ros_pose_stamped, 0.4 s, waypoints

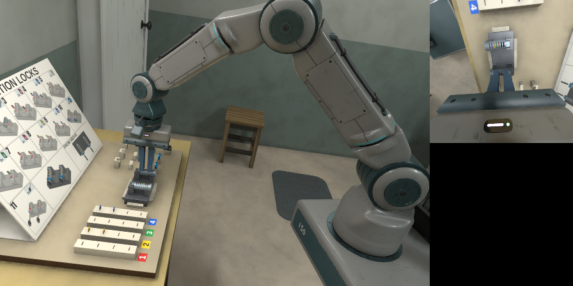R 549 -270 908, 0 0 -100, 98 -21 0, 9. Base. Camera 572 464 1390, -23 -85 -47, -97 19 14
pose: {position: {x: 0.5487, y: -0.2697, z: 0.9082}, orientation: {x: 0.779, y: 0.627, z: 0.000, w: 0.003}}
gripper: {position: 0.0090}
base: {forward: 0.0000, left: 0.0000, turn_left: 0.000}

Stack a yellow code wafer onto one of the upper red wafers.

pose: {position: {x: 0.5528, y: -0.2599, z: 0.9158}, orientation: {x: 0.779, y: 0.627, z: 0.000, w: 0.002}}
gripper: {position: 0.0095}
